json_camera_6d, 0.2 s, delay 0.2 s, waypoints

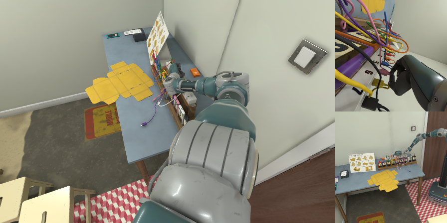R 89 -240 923, 71 -28 65, -63 -67 40, 0, tips 15 41 106, 19 49 107, 7 45 62, -11 43 55, -22 42 50. Base. Head -65 52. Camera 1590, 0 -61 -79
{"arm": {"position": [0.089, -0.240, 0.923], "rotation": [-0.321, 0.691, 0.648, -0.628, -0.667, 0.401], "gripper": 0.000, "thumb": [0.015, 0.041, 0.106], "index": [0.019, 0.049, 0.107], "middle": [0.007, 0.045, 0.062], "ring": [-0.011, 0.043, 0.055], "little": [-0.022, 0.042, 0.050]}, "base": [0.000, 0.000, 0.000], "head": [-1.127, 0.913]}

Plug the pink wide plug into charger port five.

{"arm": {"position": [0.089, -0.238, 0.925], "rotation": [-0.271, 0.737, 0.619, -0.627, -0.624, 0.467], "gripper": 0.001, "thumb": [0.020, 0.054, 0.099], "index": [0.022, 0.037, 0.098], "middle": [0.007, 0.044, 0.063], "ring": [-0.010, 0.042, 0.056], "little": [-0.022, 0.042, 0.051]}, "base": [0.000, 0.000, 0.001], "head": [-1.130, 0.912]}
